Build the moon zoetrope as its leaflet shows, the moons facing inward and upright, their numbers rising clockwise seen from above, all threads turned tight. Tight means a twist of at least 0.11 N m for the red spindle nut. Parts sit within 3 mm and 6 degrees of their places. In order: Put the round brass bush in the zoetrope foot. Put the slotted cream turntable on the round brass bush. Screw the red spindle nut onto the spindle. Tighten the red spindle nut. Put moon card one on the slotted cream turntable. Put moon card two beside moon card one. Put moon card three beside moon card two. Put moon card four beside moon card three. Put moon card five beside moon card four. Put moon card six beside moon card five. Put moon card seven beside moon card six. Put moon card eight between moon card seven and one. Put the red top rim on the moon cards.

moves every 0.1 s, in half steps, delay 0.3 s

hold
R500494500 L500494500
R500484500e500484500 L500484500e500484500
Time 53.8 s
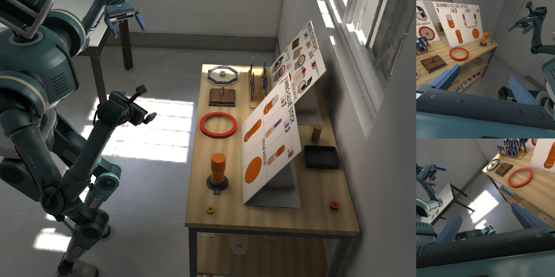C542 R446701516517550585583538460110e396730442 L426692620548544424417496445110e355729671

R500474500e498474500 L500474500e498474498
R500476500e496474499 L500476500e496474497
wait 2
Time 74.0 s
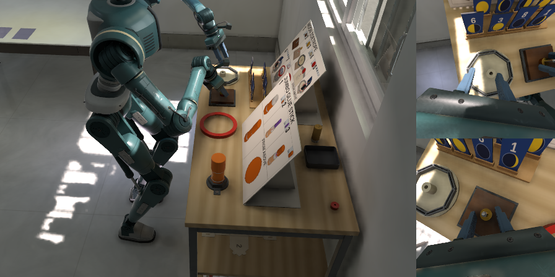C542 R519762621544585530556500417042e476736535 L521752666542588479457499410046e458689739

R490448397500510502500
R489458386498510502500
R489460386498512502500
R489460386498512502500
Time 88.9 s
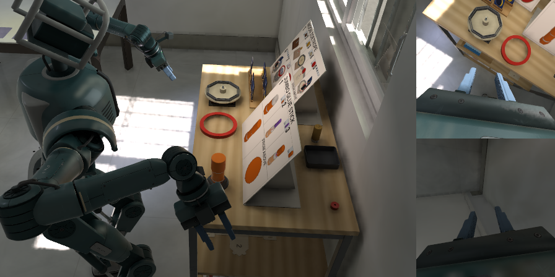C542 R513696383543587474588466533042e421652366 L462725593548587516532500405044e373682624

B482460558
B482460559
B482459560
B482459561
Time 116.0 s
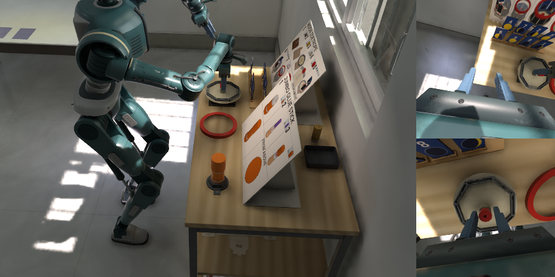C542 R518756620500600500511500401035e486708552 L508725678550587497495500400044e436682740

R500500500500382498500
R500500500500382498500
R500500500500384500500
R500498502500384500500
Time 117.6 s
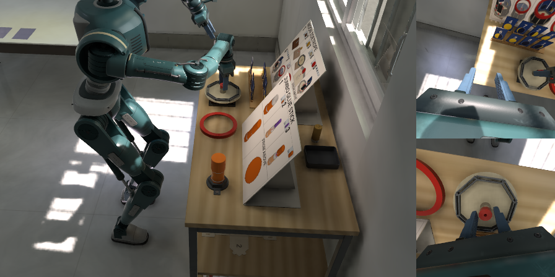C542 R519756620500600500458500591035e490695550 L508725678550587497495500400044e436682740

R500500498500612500500e496516497
R500500500500620500496
R500500500502620500500
R500500500502620500500
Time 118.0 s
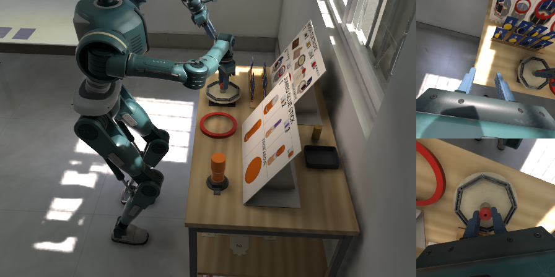C542 R518756620500600500462500593026e490694550 L508725678550587497495500400044e436682740

R500500500502620500500
R500500500500620500500
R502502502500618500500
R502502502502618500500e495520503
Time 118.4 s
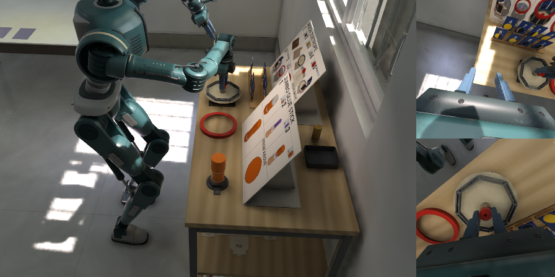C542 R518756620500600500548500588025e490697550 L508725678550587497495500400044e436682740

R502502502502620500500
R502502500502620500500
R502502500500620500500
R502502500500620500500
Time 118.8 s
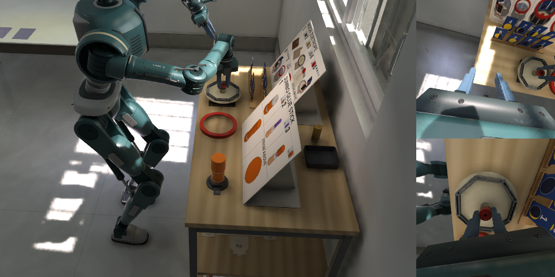C542 R518756620500600500598500519025e489700551 L508725678550587497495500400044e436682740

R504502501500620500500
R504502501500620498500e493524507
R504502501500620498500
R504502501500620498500
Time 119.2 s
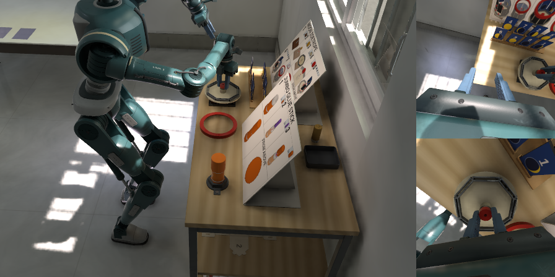C542 R518756620499600500577500436025e488703551 L508725678550587497495500400044e436682740

R504502501500620500500
R504502499500620500500
R502504498500620498500
R502504498500620498500
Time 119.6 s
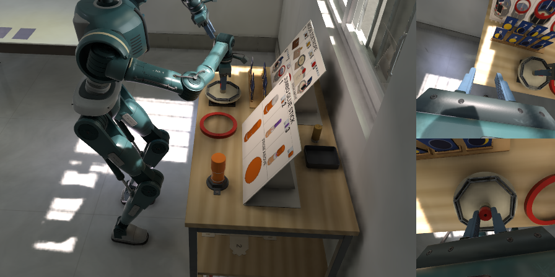C542 R518756620500600500499500400025e486708552 L508725678550587497495500400044e436682740

R504502499500620500500e486528510
R502502498500620500500
R503504496500620500500
R503504496500612500500
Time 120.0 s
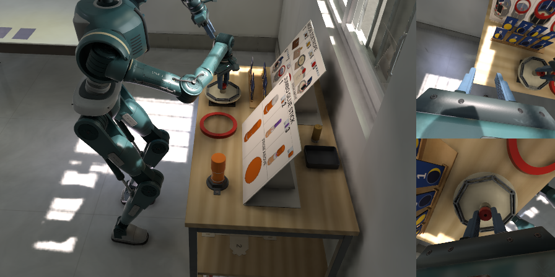C542 R518756620500600500422500437025e485712554 L508725678550587497495500400044e436682740

R503504496500572500500
R503504496500528500500
hold
hold
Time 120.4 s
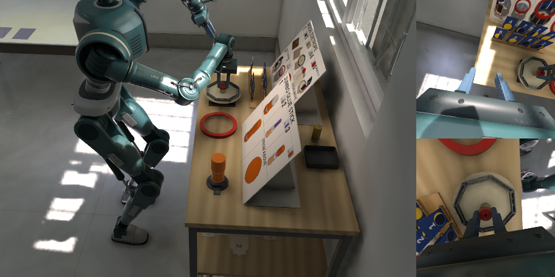C542 R518756620500600500401500514025e482717556 L508725678550587497495500400044e436682740

R500500500500500500500
hold
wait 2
R500502498500450500510
R503502496500400500500
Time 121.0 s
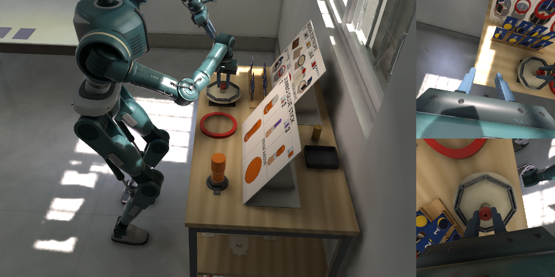C542 R518756620500600500402500520025e481718557 L508725678550587497495500400044e436682740

R502502498500380500500
R500500500500380500500
R500500500500380500500
R500500500500380498500
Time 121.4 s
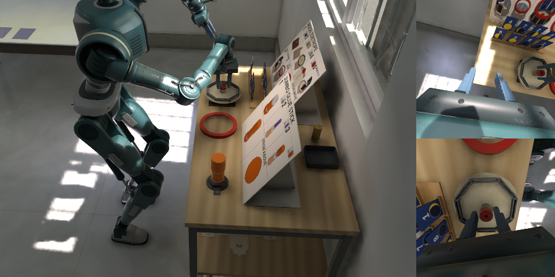C542 R519756620500600500404500474035e483716555 L508725678550587497495500400044e436682740

R500500500500380498500
R500498500500380500500
R500498500500382500500e507484497
R500500500500380500500
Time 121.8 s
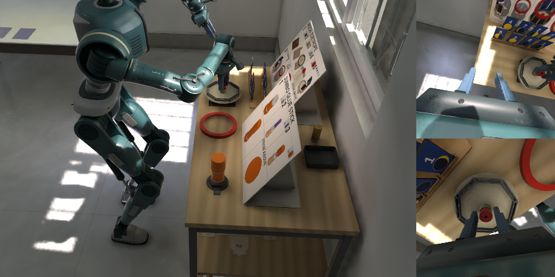C542 R519756620500600500460500408035e485710553 L508725678550587497495500400044e436682740

R500500502500380500500
R500500502500380498500
R500500500500380498500
R500500500500380500500
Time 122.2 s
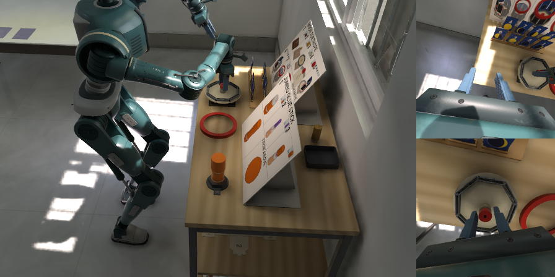C542 R519756620500600500545500411035e487706552 L508725678550587497495500400044e436682740

R500500500500382500500
R500498500500380500500
R500500500498380500500e502492500
R500500500500380500500
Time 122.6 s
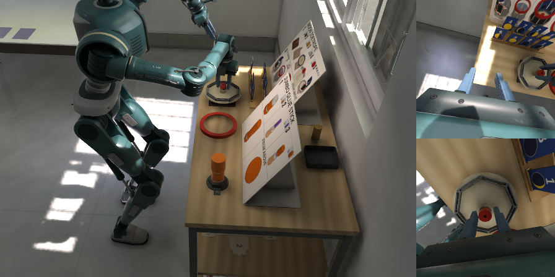C542 R519756620500600500598500479035e488702551 L508725678550587497495500400044e436682740

R500500500500380500500
R500498500500380498500
R500500502500380500500
R500500500500380500500
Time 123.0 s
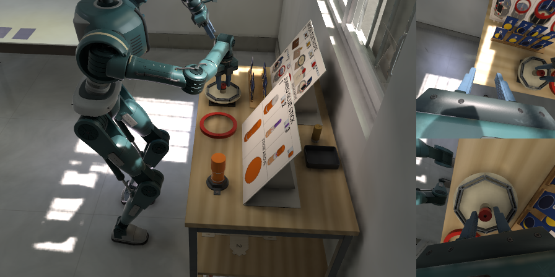C542 R519756620500600500578500562035e489699551 L508725678550587497495500400044e436683740

R500500500500382500500
R500500500500380498500
R500500500498380498500
R500500500498396500488
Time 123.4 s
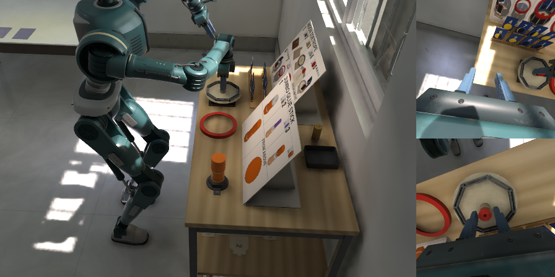C542 R518756620500600500502500600035e490696550 L508725678550587497495500400044e436682740

R500500500500478500500
R500500500500566500500
R500500500500610500500e496516499
R500500500502620500496
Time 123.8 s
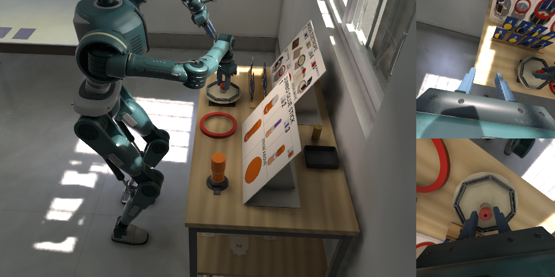C542 R519756620500600500432500574031e490694550 L508725678550587497495500400044e436682740

R500500500502620500500
R500500500502620502500
R500500500502620500500
R500500500502620500500
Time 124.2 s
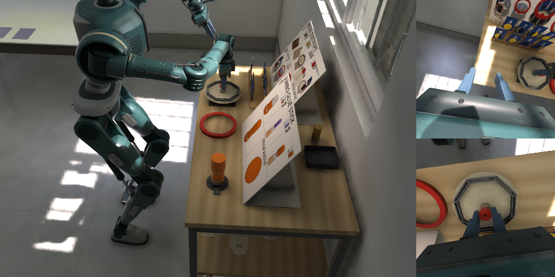C542 R518756620500600500516500599025e490697550 L508725678550587497495500400044e436682740

R502500502502620500500
R502500502502620500500
R502500502502620500500
R502502502500620500500e493520503
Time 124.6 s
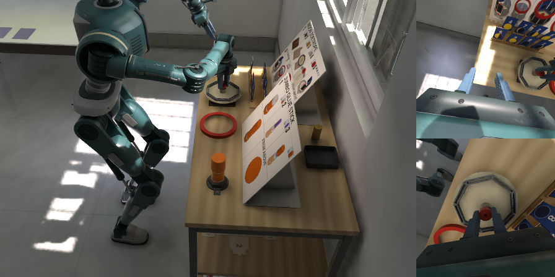C542 R518756620500600500580500560025e489698550 L508725678550587497495500400044e436682740

R502502502500620500500
R502502502502620498500
R504502501500620498500
R504502501500620500500
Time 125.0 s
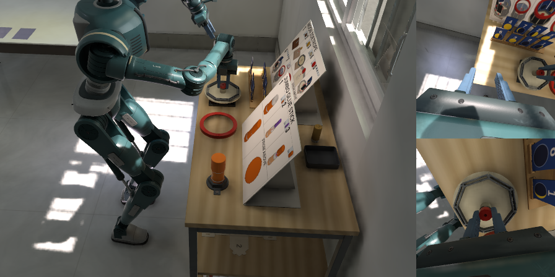C542 R518756620499600499594500465025e488702551 L508725678550587497495500400044e436682740

R504502501502620500500
R504502501500620498500e491526505
R504502501500620498500
R504502501500620498500
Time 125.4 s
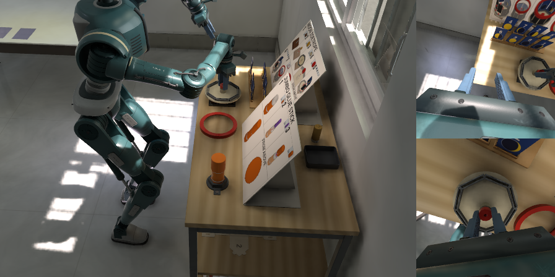C542 R518756620499600500533500405025e487705552 L508725678550587497495500400044e436682740

R504502499500620500500
R504502499500620500500
R504502499500620498500
R503504496500622498500
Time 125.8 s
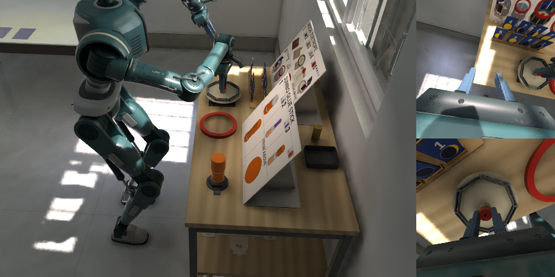C542 R518756620500600500457499409025e486709553 L508725678550587497495500400044e436682740

R503504496500620500500e484530511
R503504496500612500500
R503504496500572500500
hold
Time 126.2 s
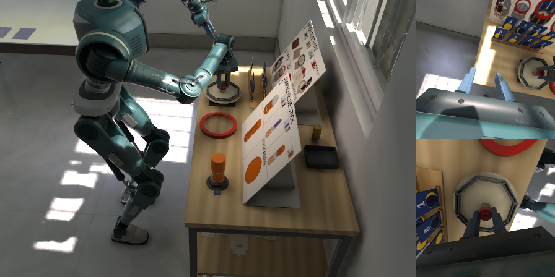C542 R518756620500600500403500476025e484714554 L508725679550587497495500400044e436682740

R501504496500504500500
hold
R500500500
hold
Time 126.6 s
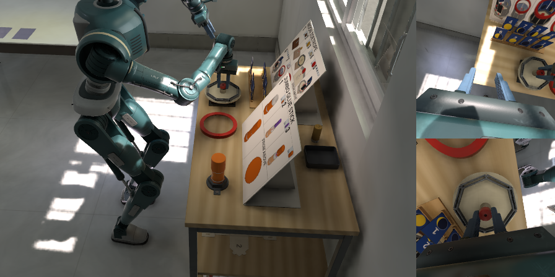C542 R518756620500600500402500518025e482717556 L508725678550587497495500400044e436682740

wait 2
R500502498500450500510
R503502496500402500500
R502502498500382500500
R500500500500380500500
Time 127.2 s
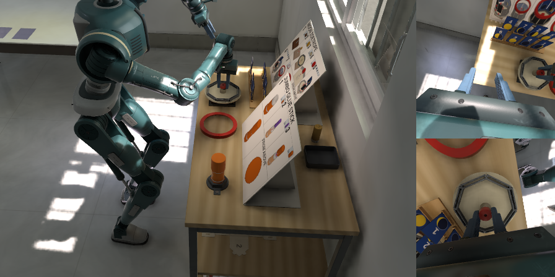C542 R518756620500600500402500518025e482717557 L508725678550587497495500400044e436682740

R500498500500380500500
R500498500500382500500
R500500500500380500500
R500500500500380498500
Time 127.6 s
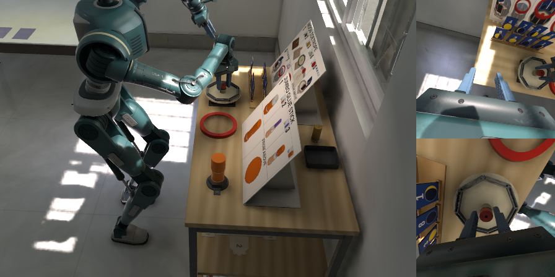C542 R519756620500600500425500434035e485711553 L508725678550587497495500400044e436682740

R500500500500380498500e505486493
R500500500500380500500
R500500502500380500500
R500498500500382500500
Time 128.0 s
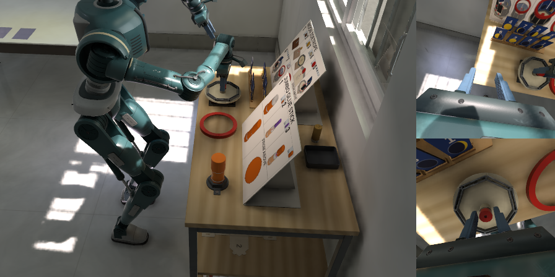C542 R519756620500600500492500400035e487707552 L508725678550587497495500400044e436682740

R500500500500382500500
R500500500500380500500
R500500500500380500500
R500498500500380500500
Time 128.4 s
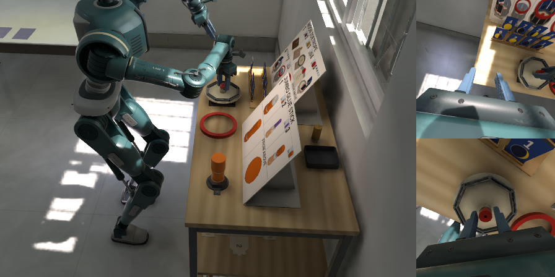C542 R519756620500600500579500439035e488703551 L508725678550587497495500400044e436682740

R500500500500380500500
R500500500500382498500e502494498
R500500500500382498500
R500500502500380500500
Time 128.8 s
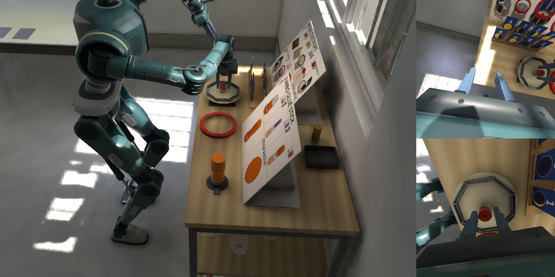C542 R518756620500600500599500512035e489700551 L508725678550587497495500400044e436682740

R502500500498380500500
R500500500498380500500
R500500500500380500500
R500498500500380500500
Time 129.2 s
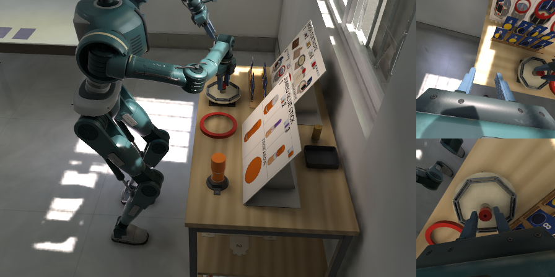C542 R518756620500600500554500584035e489698550 L508725678550587497495500400044e436682740

R500498500500380500500
R500500500500396500488
R500502500500480500500
R500500500500568500500
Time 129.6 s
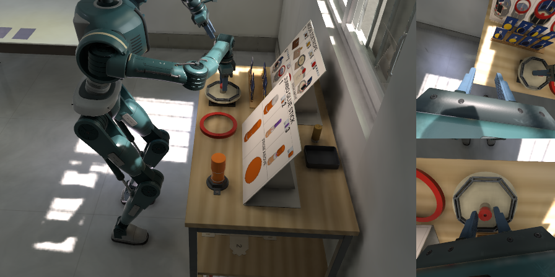C542 R519756620500600500469500595035e490695550 L508725678550587497495500400044e436682740

R500500500500610500500e496514497
R500500500500620500496
R500500500500620500500
R500500500500620500500
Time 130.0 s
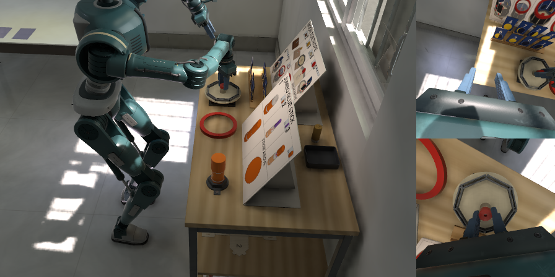C542 R519756620500600500452500588026e490694550 L508725678550587497495500400044e436682740

R500500500502620500500
R500500502502620500500
R502500502502620500500
R502500502502620500500e496518501
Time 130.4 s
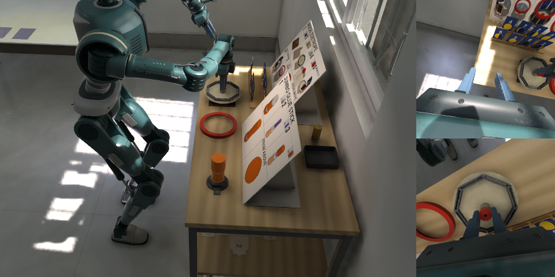C542 R518756620500600500537500593025e490697550 L508725678550587497495500400044e436682740

R502502502502620500500
R502502502502620500500
R502502502502618500500
R504502503502620500500
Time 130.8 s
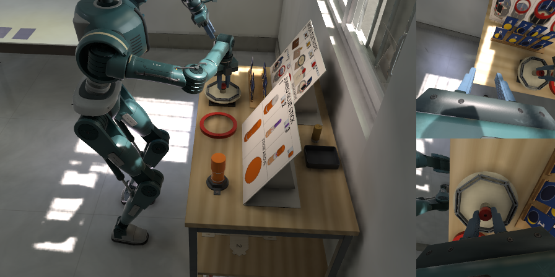C542 R518756620500600499595500530025e489699551 L508725678550587497495500400044e436682740

R504502503500620498500e493522505
R504502501500620498500
R504502501502620498500
R504502501500620500500
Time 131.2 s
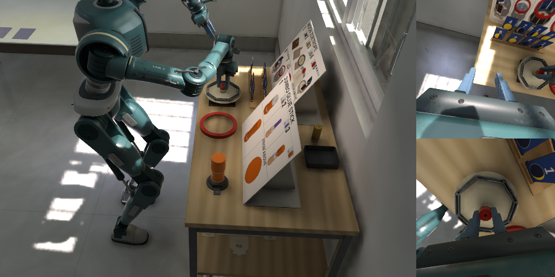C542 R518756620499600500584500446025e488703551 L508725678550587497495500400044e436682740

R504502501500620500500
R504502501500620498500
R504504499500620498500
R504504499500620500500e488526508
